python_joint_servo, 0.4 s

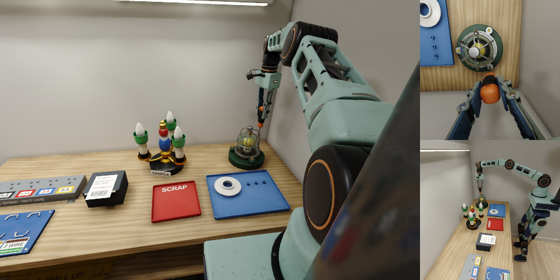R joints 17 67 11 33 -10 80 -116, 708 -174 234, 2 -1 -100, 97 25 1, 31. Torso joints 453. Base. Camera -87 187 580, 85 -13 -51, -14 -99 2
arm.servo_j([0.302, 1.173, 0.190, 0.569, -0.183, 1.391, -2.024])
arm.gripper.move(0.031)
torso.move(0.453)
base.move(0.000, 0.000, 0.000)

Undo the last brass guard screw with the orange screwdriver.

arm.servo_j([0.291, 1.166, 0.149, 0.559, -0.142, 1.403, -1.715])
arm.gripper.move(0.000)
